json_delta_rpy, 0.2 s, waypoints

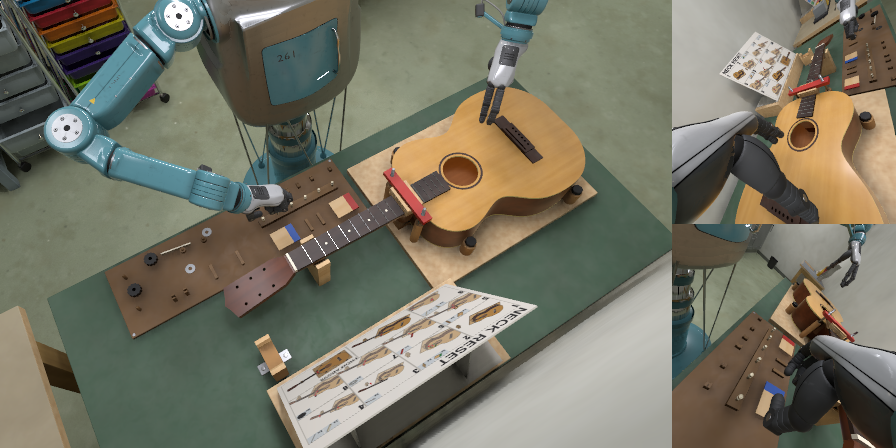R 390 -241 88, 0 0 -100, 17 99 0, 19, tips 16 22 106, 17 68 107, 6 44 74. L 461 303 229, 0 0 -100, -71 71 0, 96, tips 15 12 123, 21 -106 124, 4 -106 125. Base. Camera 919 -389 1089, -38 24 -89, 52 85 0

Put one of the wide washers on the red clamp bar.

{"right": {"position": {"x": -43.3, "y": -86.1, "z": -33.8}, "rotation": {"roll": -0.2, "pitch": 0.2, "yaw": -0.3}, "grip": 0.16, "thumb": {"thumb_x": 1.0, "thumb_y": 4.5, "thumb_z": -0.5}, "index": {"index_x": -0.5, "index_y": -1.1, "index_z": -0.6}, "middle": {"middle_x": 0.0, "middle_y": 0.0, "middle_z": -0.1}}, "left": {"position": {"x": 0.1, "y": 0.5, "z": 0.5}, "rotation": {"roll": -0.6, "pitch": -0.1, "yaw": 0.6}}, "base": {"forward": 0.4, "left": 0.3, "turn_left": 0.0}}
